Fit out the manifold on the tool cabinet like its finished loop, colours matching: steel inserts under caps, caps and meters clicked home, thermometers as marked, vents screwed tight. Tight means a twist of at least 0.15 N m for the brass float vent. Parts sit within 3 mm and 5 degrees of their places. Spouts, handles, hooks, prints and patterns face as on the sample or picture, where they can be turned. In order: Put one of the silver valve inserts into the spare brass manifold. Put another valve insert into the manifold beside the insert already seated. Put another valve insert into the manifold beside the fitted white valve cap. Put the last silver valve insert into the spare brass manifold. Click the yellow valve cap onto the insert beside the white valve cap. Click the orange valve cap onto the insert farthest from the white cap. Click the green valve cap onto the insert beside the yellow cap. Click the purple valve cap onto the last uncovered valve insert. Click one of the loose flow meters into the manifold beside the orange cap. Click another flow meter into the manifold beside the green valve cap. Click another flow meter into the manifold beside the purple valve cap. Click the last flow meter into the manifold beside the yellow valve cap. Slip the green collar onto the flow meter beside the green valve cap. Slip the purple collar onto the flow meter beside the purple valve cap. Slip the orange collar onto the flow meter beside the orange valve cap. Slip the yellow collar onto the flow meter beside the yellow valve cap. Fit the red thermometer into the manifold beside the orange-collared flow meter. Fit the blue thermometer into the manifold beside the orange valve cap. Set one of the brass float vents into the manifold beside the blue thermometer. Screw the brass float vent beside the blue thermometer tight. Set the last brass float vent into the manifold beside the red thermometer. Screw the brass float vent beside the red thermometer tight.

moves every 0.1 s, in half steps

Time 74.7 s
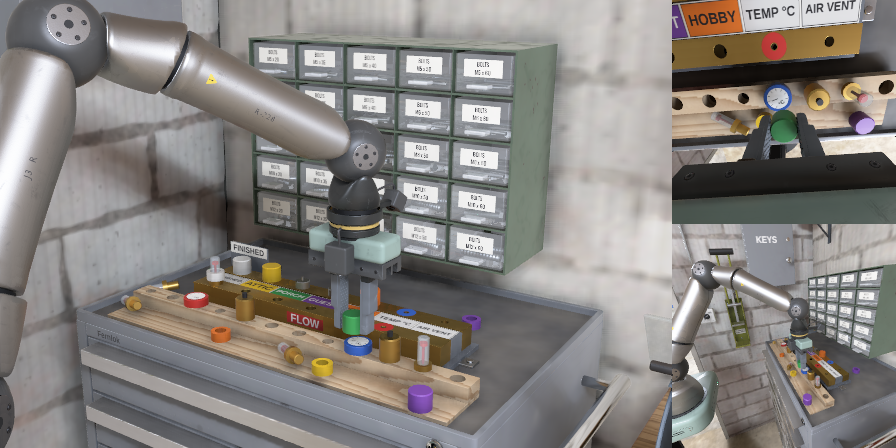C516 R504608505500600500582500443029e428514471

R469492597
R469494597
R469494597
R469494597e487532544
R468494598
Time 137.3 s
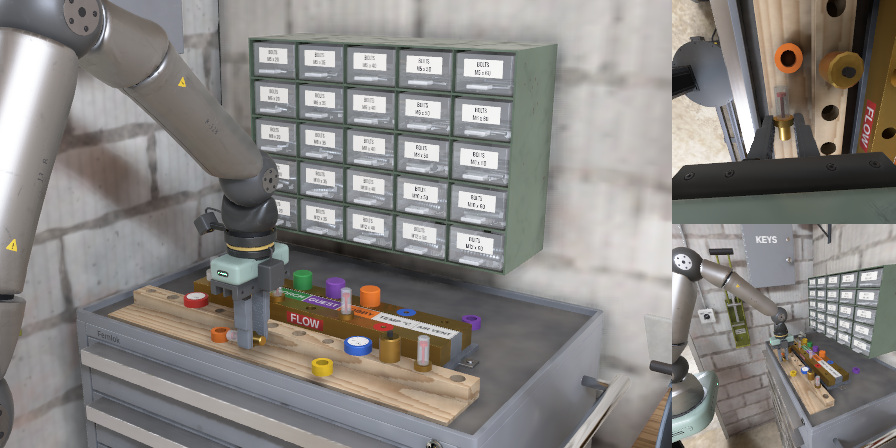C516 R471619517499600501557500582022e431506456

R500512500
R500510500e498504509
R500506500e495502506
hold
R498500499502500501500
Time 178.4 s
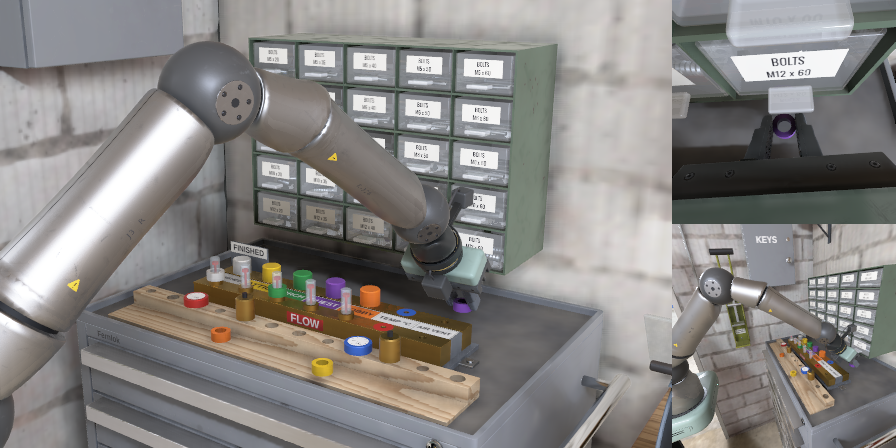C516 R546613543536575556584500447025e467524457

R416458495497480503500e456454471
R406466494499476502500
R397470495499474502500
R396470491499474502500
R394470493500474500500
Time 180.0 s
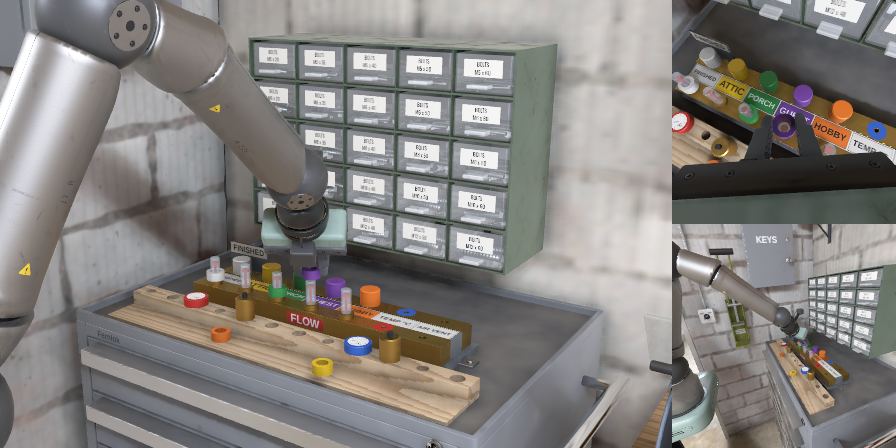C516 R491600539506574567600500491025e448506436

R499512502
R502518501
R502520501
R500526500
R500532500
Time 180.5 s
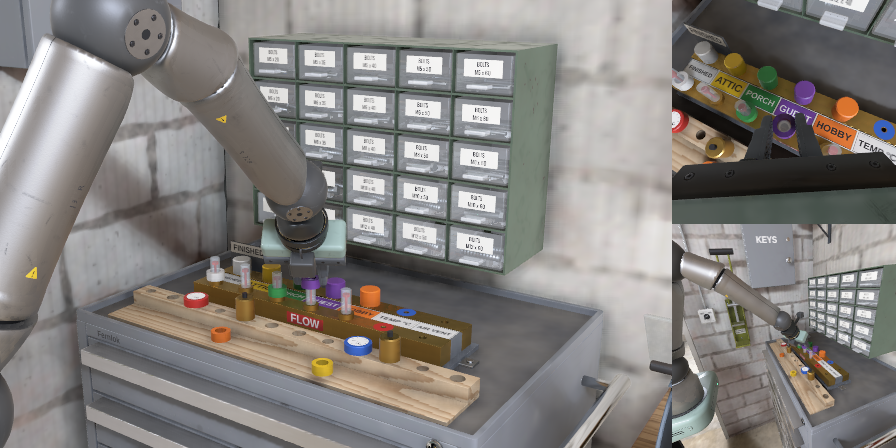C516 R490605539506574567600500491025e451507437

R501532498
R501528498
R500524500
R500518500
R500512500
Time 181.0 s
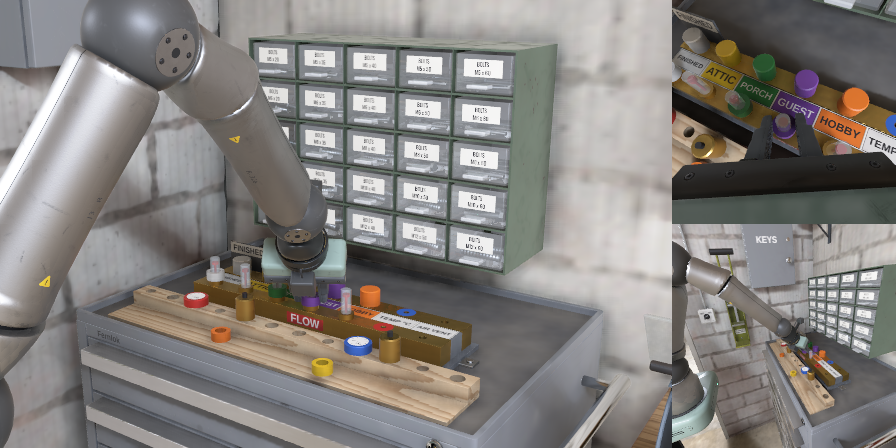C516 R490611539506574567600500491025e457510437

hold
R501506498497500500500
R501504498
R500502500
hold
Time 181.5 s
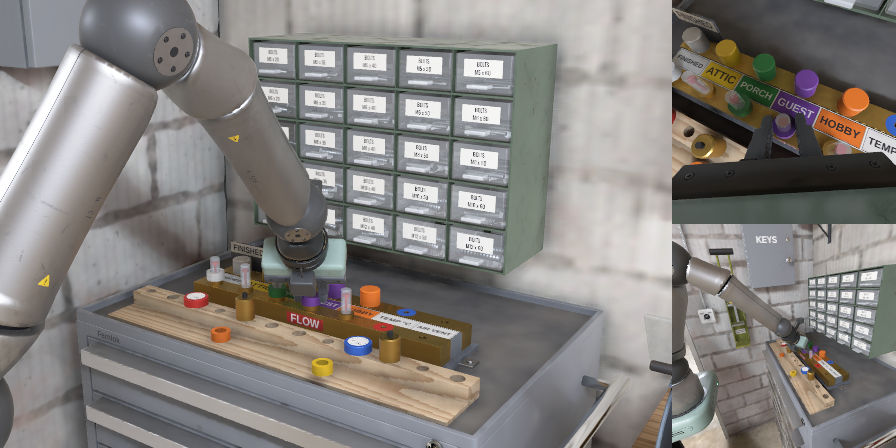C516 R490611539506574567600500491025e456510437

hold
R501502498500500500511
hold
hold
R499500502
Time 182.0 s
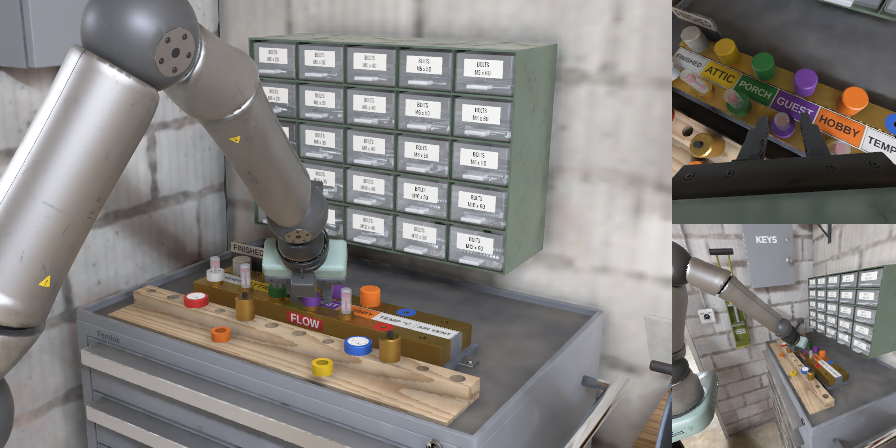C516 R491611539506574567600500491036e457510437

R498494496
R496486486497500500500
R483484473495504503500
R467486462488508508500
R450492453481510510500
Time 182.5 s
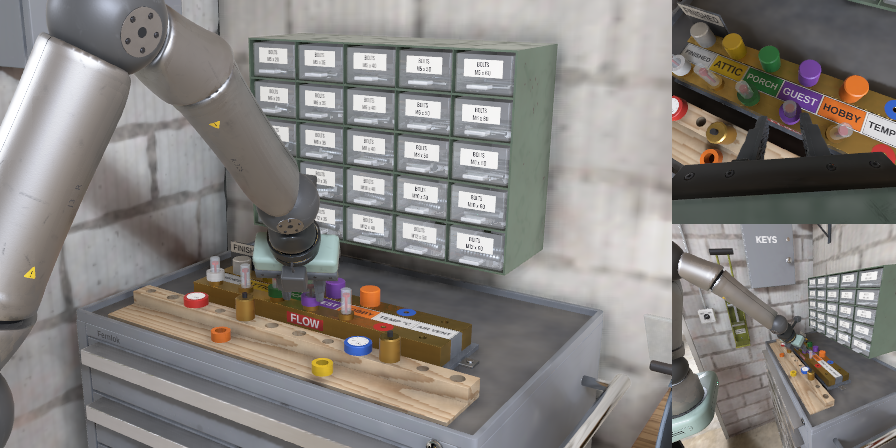C516 R487608534505577563599503488036e448506436

R436502455474514512500
R435510459471518513500
R439512467471518513500
R445514475471518513505
R450514485471520513500
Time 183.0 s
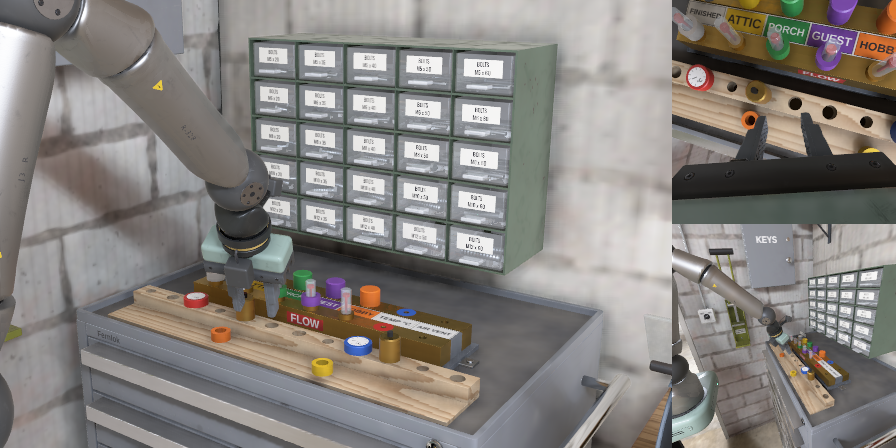C516 R470610524504591541596509472041e430501439

R458512494471520510500
R462512502471520510500
R470514511471520507500
R476514519471520507500
R481512523474520507500
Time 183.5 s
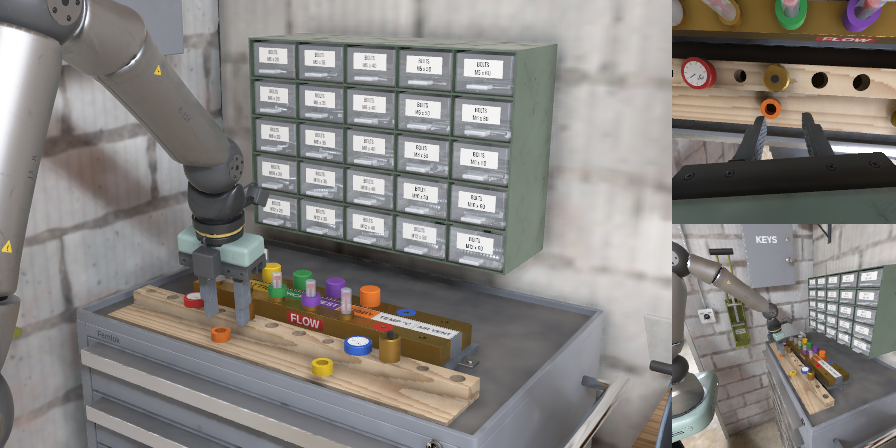C516 R461613525501599514588506453041e429503449

R486514523476518504500
R490514518483512502500
R493516512489508501500
R496512505
hold
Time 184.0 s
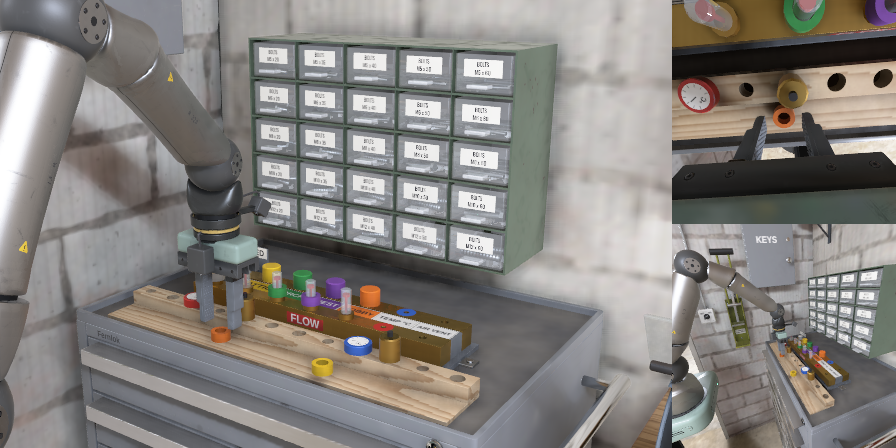C516 R458617529500600500582500443041e431508459

hold
hold
hold
R500508500
R500516500
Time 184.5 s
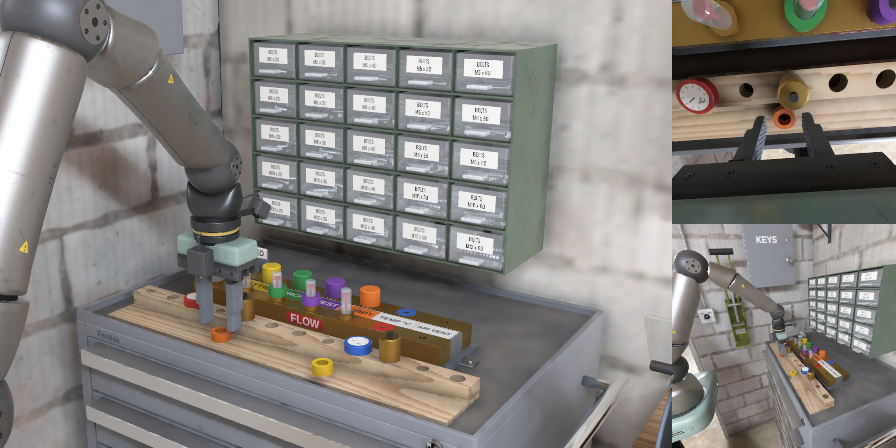C516 R458618529500600500582500443041e431508459

R500522500
R500520500
R500514500
R500510500
hold
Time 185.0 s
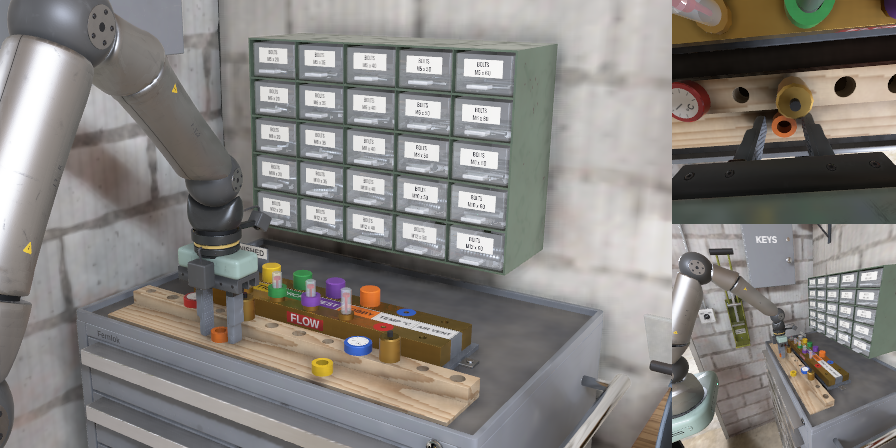C516 R458623529500600500582500443041e432509461

hold
R500500500500500500497
hold
R500500500500500500497
R500500500500500500497
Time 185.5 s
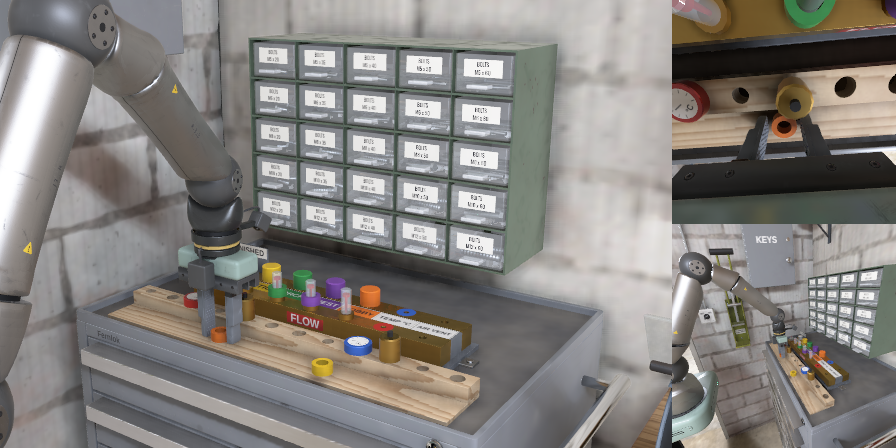C516 R458623529500600500582500443037e433509462

R500500500500500500497
R500500500500500500497
R500500500500500500497
R500500500500500500497
R500500500500500500497
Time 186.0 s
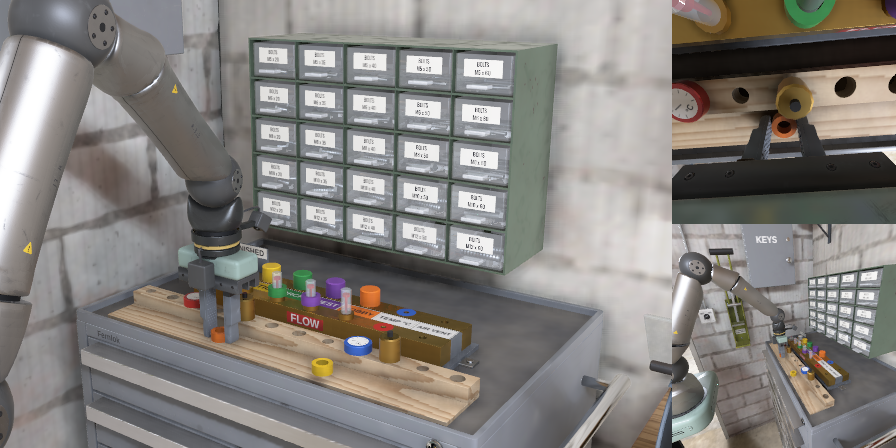C516 R458623529500600500582500443028e433509462

R500500500500500500497
R500500500500500500497
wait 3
R500486500
R500472500
R506458499
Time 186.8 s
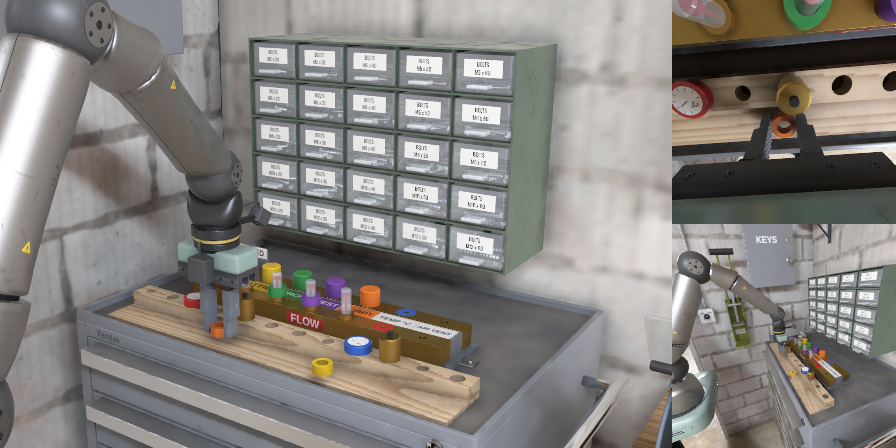C516 R458620529500600500582500443027e432508460

R513448500
R524442499
R538442501
R560452500
R575464500
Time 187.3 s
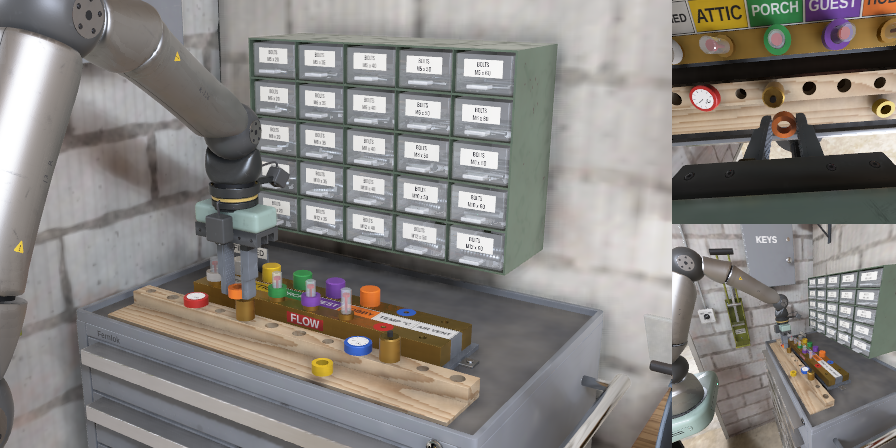C516 R467605529500600500582500443027e432506456

R587478499
R594488500
R597494502
R592496501
R581498500
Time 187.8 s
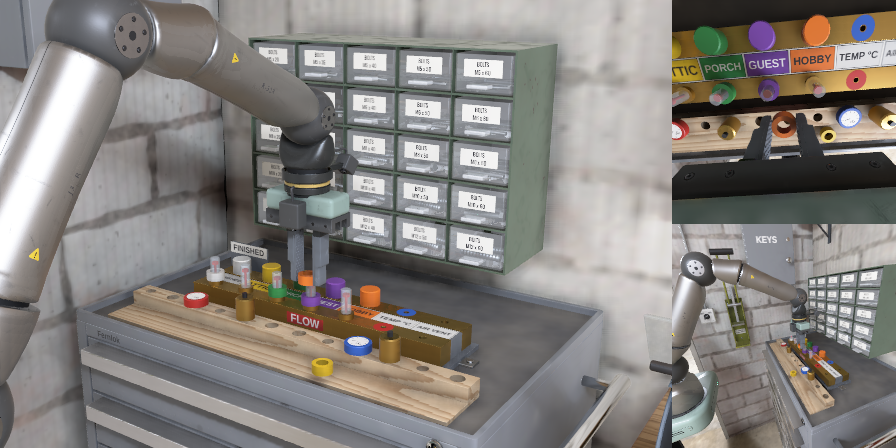C516 R492601529500600500582500443027e443512460

R565500500
R546504501
R526508500
R511506499
hold
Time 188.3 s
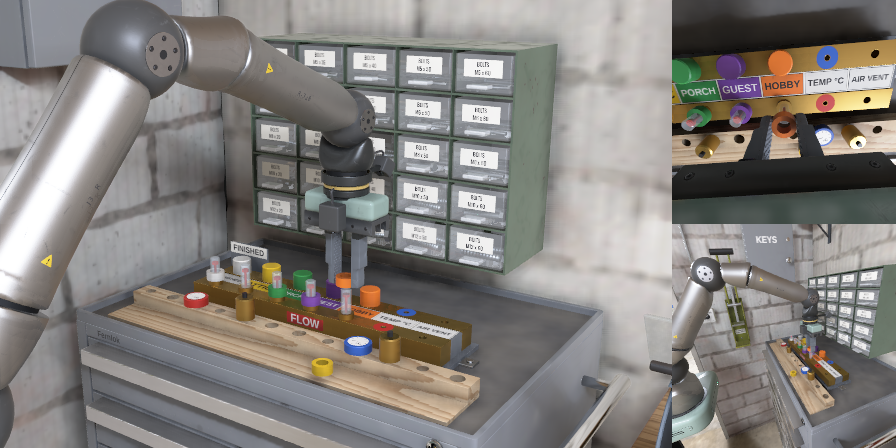C516 R503602529500600500582500443027e449516462

hold
hold
R500506500
R500512500
R500516500
R500520500
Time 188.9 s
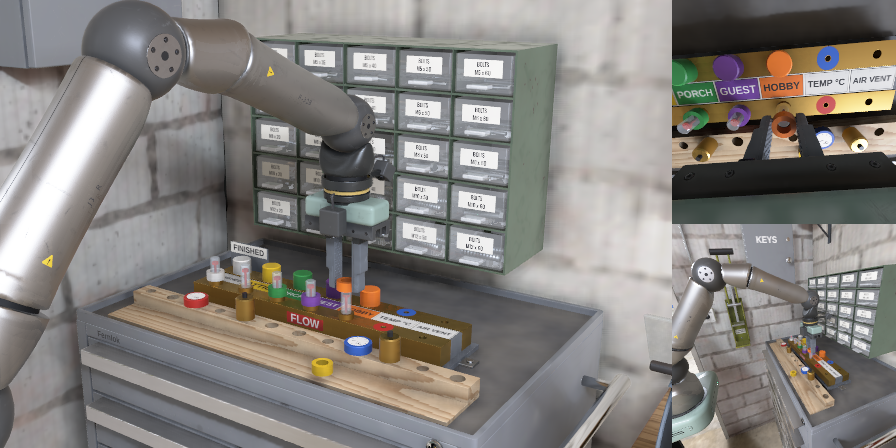C516 R503604529500600500582500443027e449516463

R500526500
R500532500
R500532500
R500528500
R500522500
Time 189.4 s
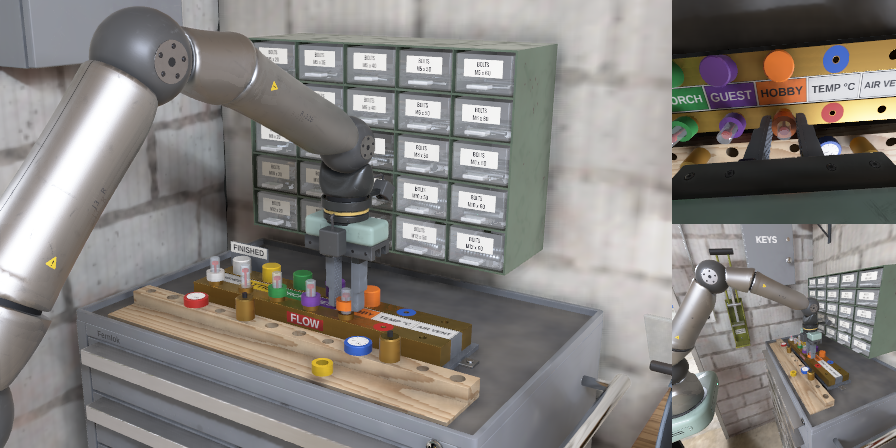C516 R503612529500600500582500443027e451518464

R500516500
R500512500
hold
R500506500
R500502500
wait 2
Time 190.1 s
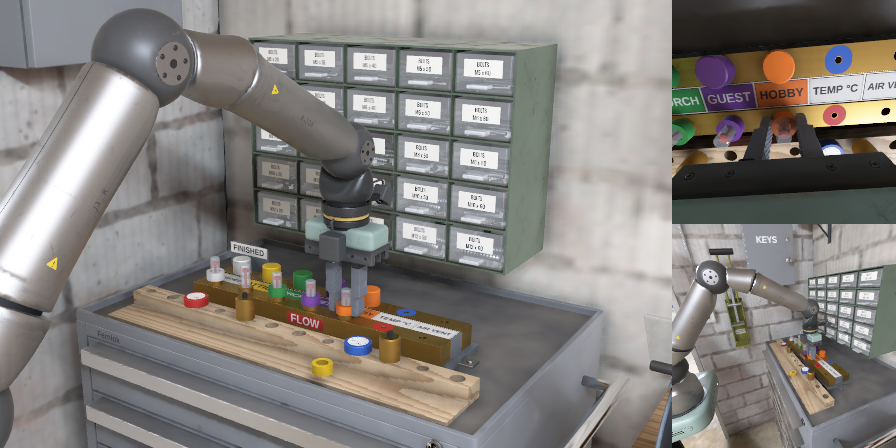C516 R503613529500600500582500443027e451518465

R500500500500502500509
hold
R500500500
hold
R500492497
R498480493
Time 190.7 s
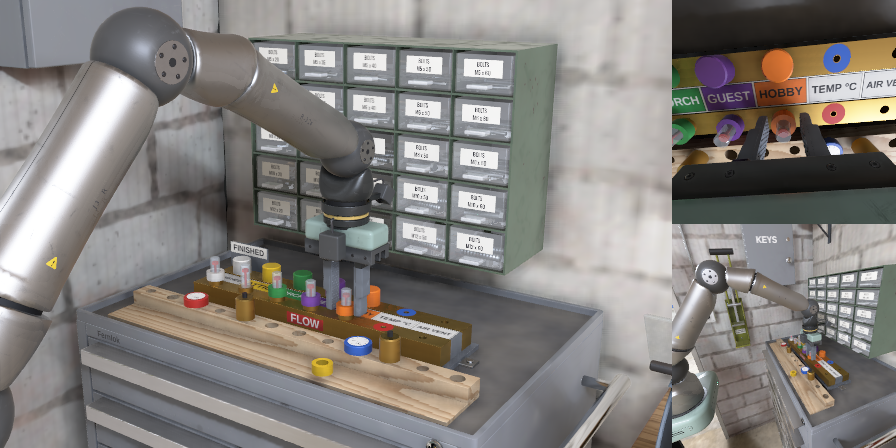C516 R503612529500600500582500442036e451518464

R492474475
R484476448
R476488423500500500505
R470502410
R472518415
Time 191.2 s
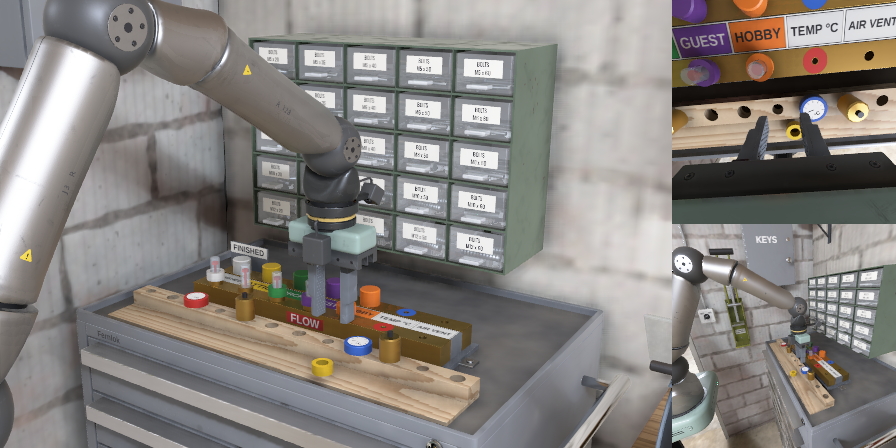C516 R498608513500600501582500442036e444509453

R478534430
R486542452499500502500
R494536476
R498524493
hold
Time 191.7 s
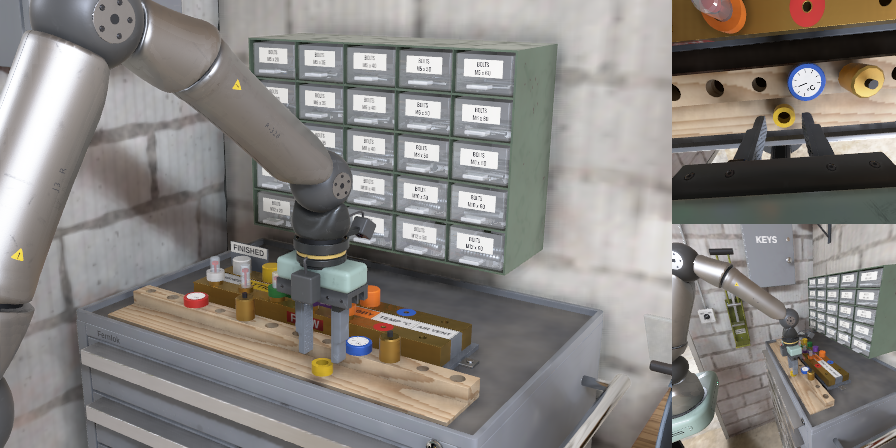C516 R495617502500600500582500442041e442507449

hold
hold
R502508501
R500516500
R500520500
R500518500
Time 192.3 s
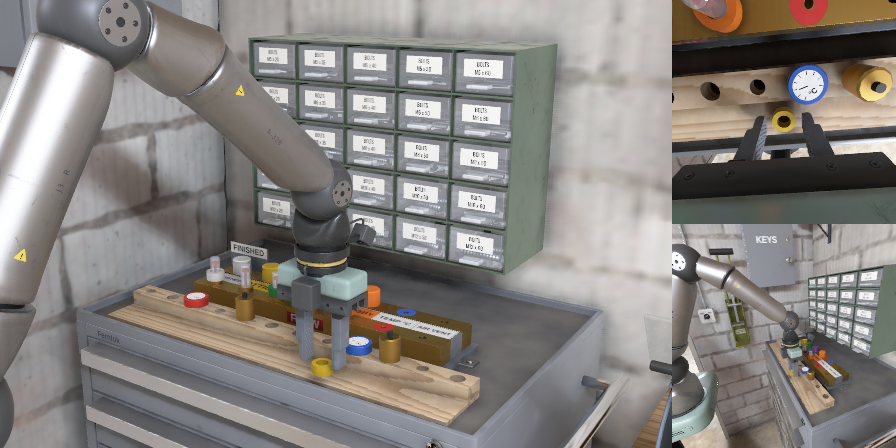C516 R495620502500600500582500442041e443508450

R500516500
R500510500
R500504500
hold
R500500500500500500497
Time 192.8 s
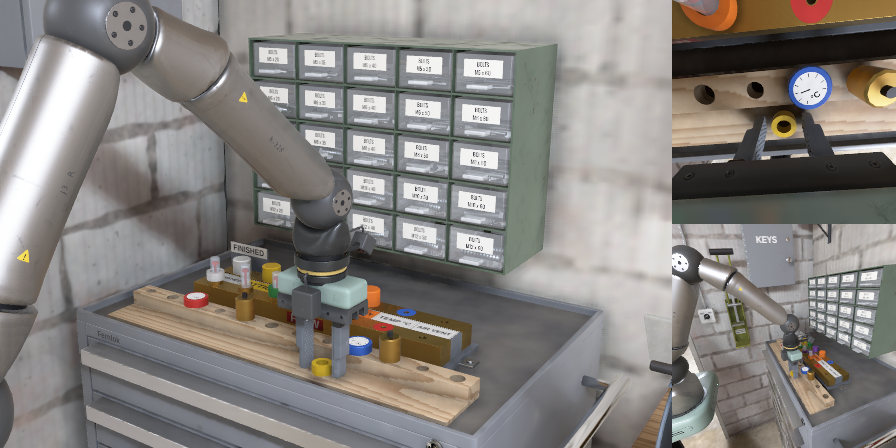C516 R495622502500600500582500442041e444509451

hold
R500500500500500500497
hold
R500500500500500500497
hold
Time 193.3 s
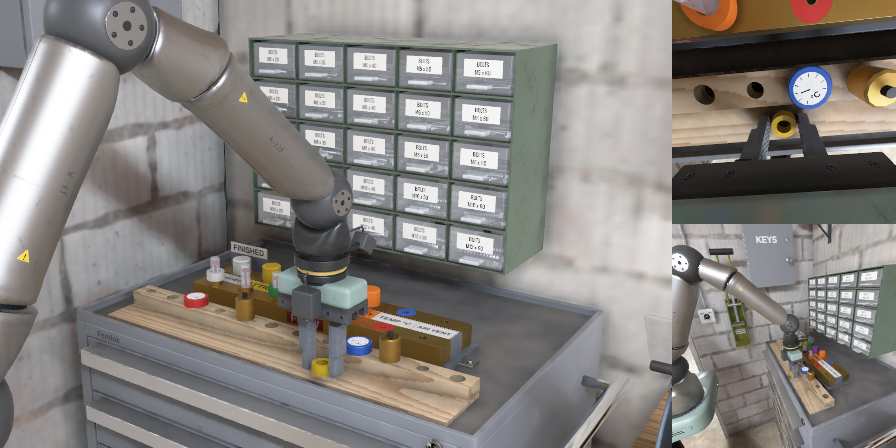C516 R495622502500600500582500442032e444509451

R500500500500500500497
hold
R500500500500500500497
hold
R500500500500500500497
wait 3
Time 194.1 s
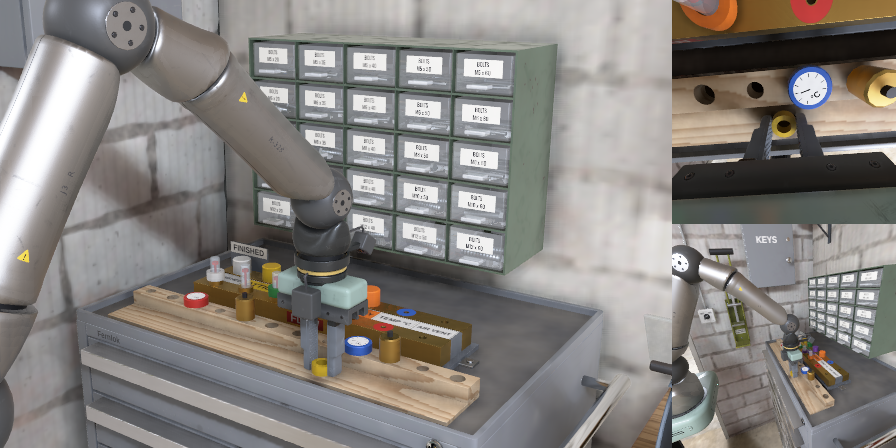C516 R495622502500600500582500442027e444509451

R497486503
R495472509
R485462527
R474458546
R463460566
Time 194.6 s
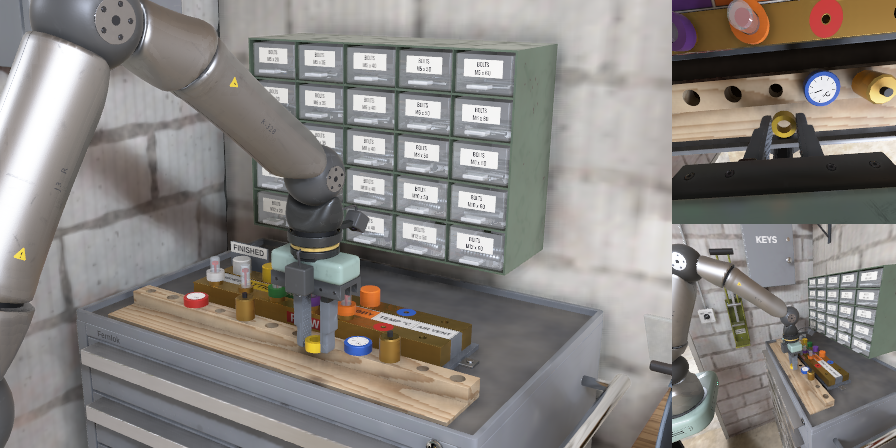C516 R492615508500600500582500442027e441507451

R456464578
R451468587
R449468590
R449470590
R451470590
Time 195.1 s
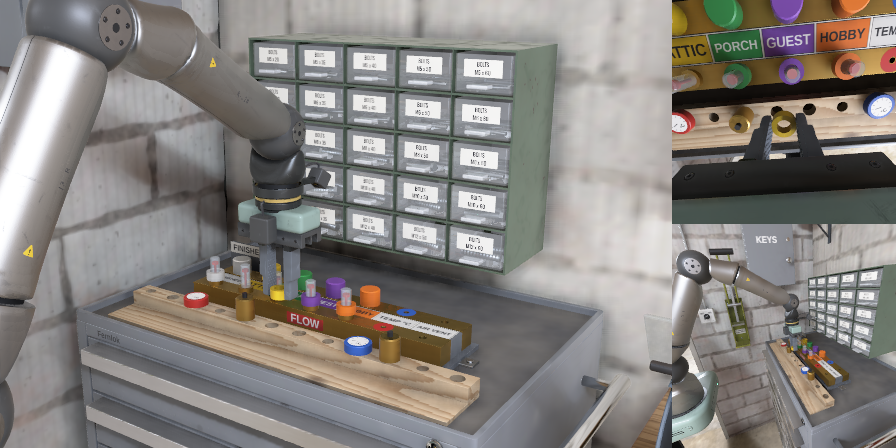C516 R478605531500600500582500442027e438510460

R451470590
R451474587
R456484578
R465494564
R477506543
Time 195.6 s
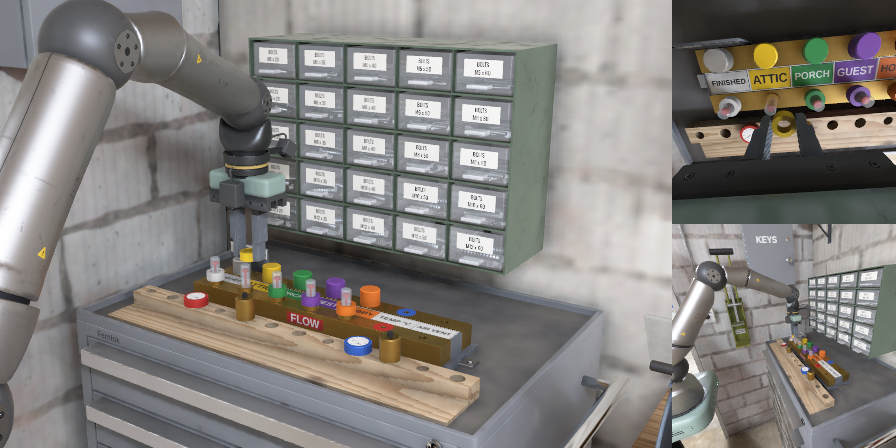C516 R466600553500600500582500442027e436516472

R488514521
R496510507
R499504502
hold
hold
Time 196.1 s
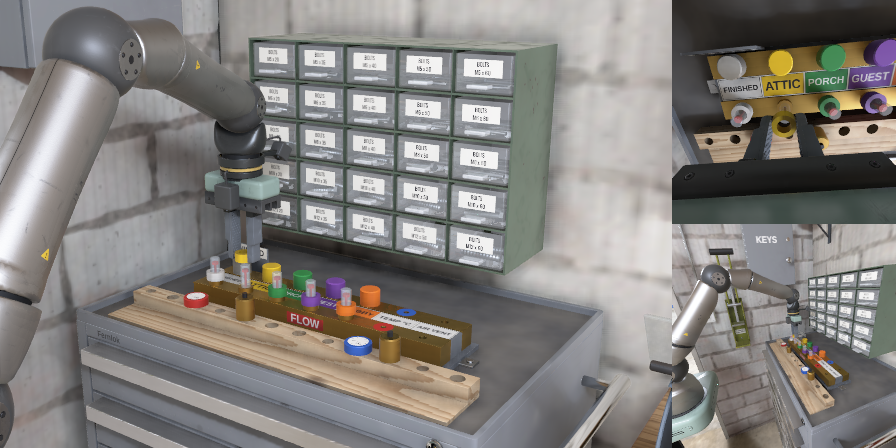C516 R465602556500600500582500442027e436518474

R501506498
R501512498
R500516500
R500520500
R500526500
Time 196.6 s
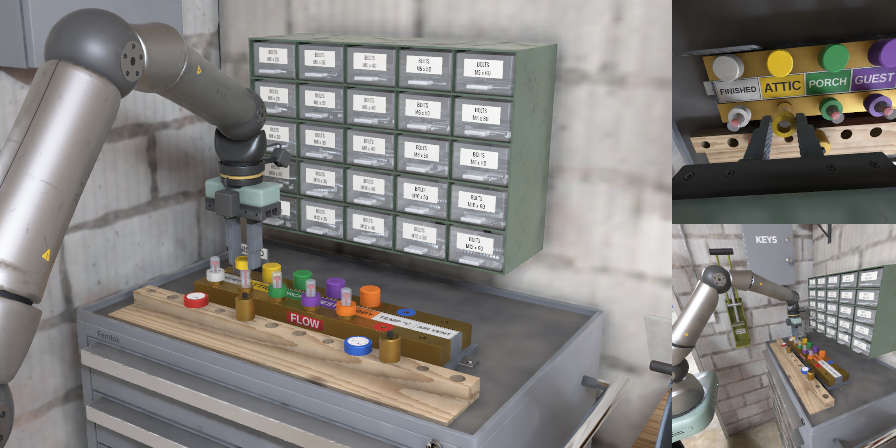C516 R465605556500600500582500442027e436518475

R500532500
R500532500
R500528500
R500522500
R500516500
